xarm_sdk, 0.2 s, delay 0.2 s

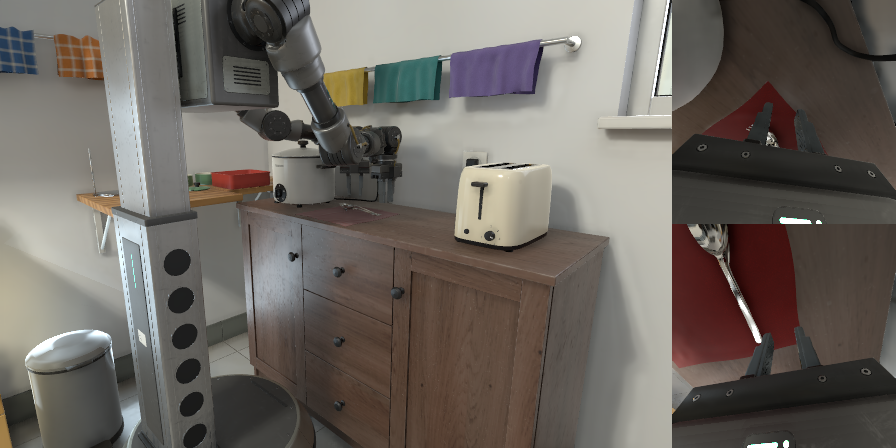R 618 -130 852, 0 0 -100, 100 -7 0, 31. L 651 44 854, 0 0 -100, 61 -79 0, 32. Base. Camera -480 -952 1080, 70 68 -23, 70 -72 -1
right.set_servo_cartesian([617.5, -129.7, 851.6, 179.9, 0.2, 85.9])
right.set_gripper_position(237)
left.set_servo_cartesian([651.4, 44.3, 854.3, 180.0, -0.3, 37.4])
left.set_gripper_position(246)
base.move(0.0, 0.0, 0.0)

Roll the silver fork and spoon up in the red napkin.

right.set_servo_cartesian([619.7, -129.1, 849.5, 179.8, 0.2, 85.9])
left.set_servo_cartesian([646.1, 37.0, 852.5, 180.0, -0.1, 54.2])
left.set_gripper_position(223)
